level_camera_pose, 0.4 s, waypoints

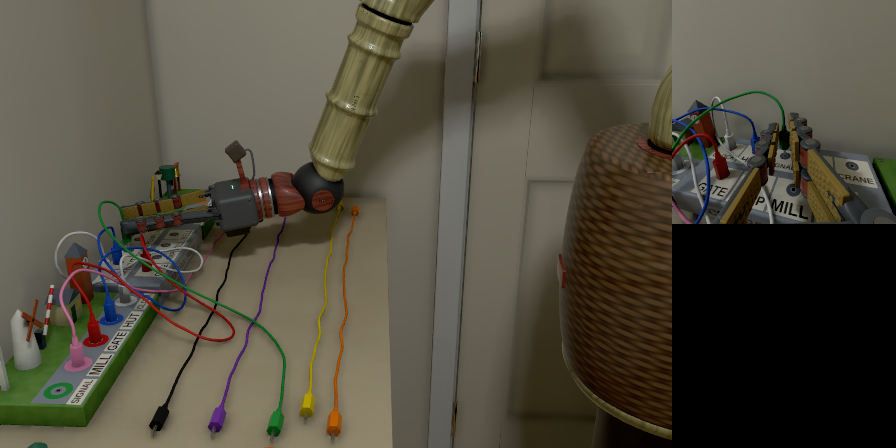R -301 355 923, -97 12 -20, -20 -1 98, 13. Base. Camera 433, 0 36 93, 100 1 0
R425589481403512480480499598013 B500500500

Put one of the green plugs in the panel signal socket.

R425591481403512480480499598000
